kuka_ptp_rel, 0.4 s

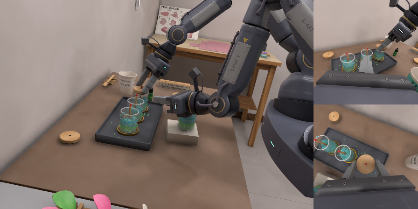R joints 2 44 3 92 -17 21 -20, 608 -159 107, 41 24 -88, 50 -87 0, 58. L joints -45 66 -34 121 -8 -70 14, 531 -15 126, 84 -48 -27, -50 -87 -1, 0. Torso joints 556. Base. Camera 454 824 462, 9 -92 -39, -98 -14 12

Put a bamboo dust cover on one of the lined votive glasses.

R: PTP_REL {A1 0.43, A2 0.39, A3 0.11, A4 0.42, A5 -0.06, A6 -1.24, A7 -0.24}
R: GRIP(73.9)
